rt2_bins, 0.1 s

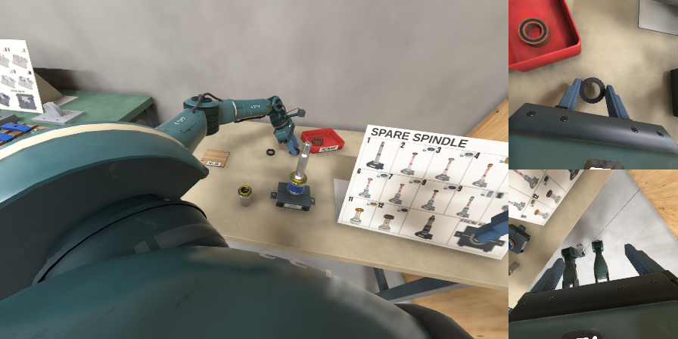R 387 -155 274, 0 0 -100, 0 -100 0, 110. L 611 349 39, 25 -50 -83, -90 -44 -1, 45. Base. Head 46 46. Camera 85 58 505, 48 50 -72, 72 -69 0

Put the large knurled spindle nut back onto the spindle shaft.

0 128 128 128 128 128 128 0 126 127 146 128 128 128 173 128 128 128 128 128
